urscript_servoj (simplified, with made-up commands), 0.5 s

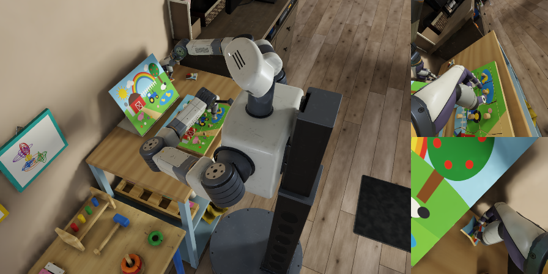R joints 75 55 -88 56 92 -37 -5, 697 -483 41, 4 0 -100, 100 7 4, 0, tips 15 35 124, 17 57 125, 7 43 69, -10 40 62, -21 40 55. L joints 66 -15 -91 86 48 -58 30, 341 -313 50, 1 -4 -100, -25 97 -4, 9, tips 15 -30 124, 16 -62 125, 7 -45 64, -10 -41 57, -22 -41 52. Torso joints 584. Base. Camera -130 685 1108, 31 -59 -74, -91 -42 -5
right: servoj([1.3008, 0.9596, -1.5330, 0.9804, 1.5971, -0.6446, -0.0851])
right: rq_move(254)
right: set_thumb([0.015, 0.035, 0.124])
right: set_index([0.017, 0.057, 0.125])
right: set_middle([0.007, 0.043, 0.069])
right: set_ring([-0.010, 0.040, 0.062])
right: set_little([-0.021, 0.040, 0.055])
left: servoj([1.1510, -0.2610, -1.5934, 1.4947, 0.8362, -1.0112, 0.5195])
left: rq_move(232)
left: set_thumb([0.015, -0.030, 0.124])
left: set_index([0.016, -0.062, 0.125])
left: set_middle([0.007, -0.045, 0.064])
left: set_ring([-0.010, -0.041, 0.057])
left: set_little([-0.022, -0.041, 0.052])
set_torso([0.584])
set_base([0.000, 0.000, 0.0000])

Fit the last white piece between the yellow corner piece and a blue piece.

right: servoj([1.2722, 1.2333, -1.4433, 1.3154, 1.9773, -0.8487, -0.7714])
right: rq_move(255)
right: set_thumb([0.016, 0.044, 0.121])
right: set_index([0.018, 0.047, 0.122])
right: set_middle([0.007, 0.043, 0.065])
right: set_ring([-0.010, 0.041, 0.057])
right: set_little([-0.021, 0.041, 0.052])
left: servoj([1.1834, 0.0390, -1.5690, 1.9008, 0.8120, -1.1081, 0.6343])
left: set_thumb([0.016, -0.030, 0.124])
left: set_middle([0.006, -0.044, 0.072])
left: set_ring([-0.010, -0.040, 0.064])
left: set_little([-0.021, -0.040, 0.057])
set_torso([0.583])
set_base([0.000, 0.000, -0.0002])
